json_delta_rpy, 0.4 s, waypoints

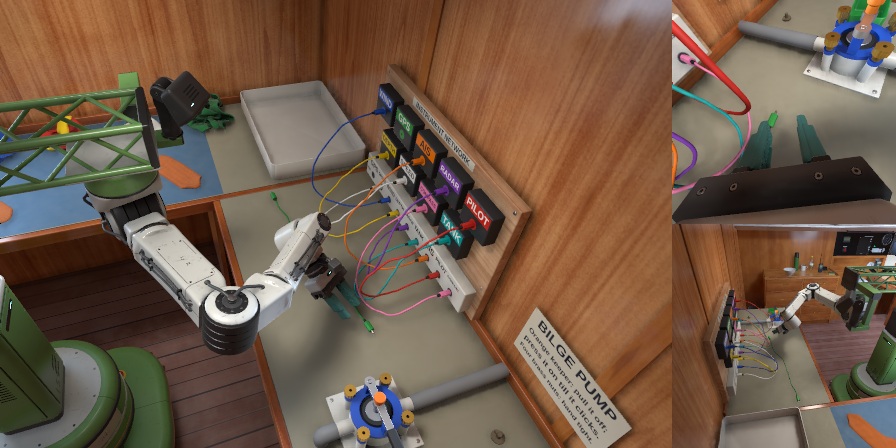R 763 -227 886, 45 -59 -67, -79 -61 1, 37. Base. Camera 453 -827 1865, 28 64 -71, 94 -34 5

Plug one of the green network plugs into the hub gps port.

{"arm": {"position": {"x": 44.8, "y": -14.0, "z": -48.9}, "rotation": {"roll": 0.0, "pitch": -0.3, "yaw": -3.3}}}
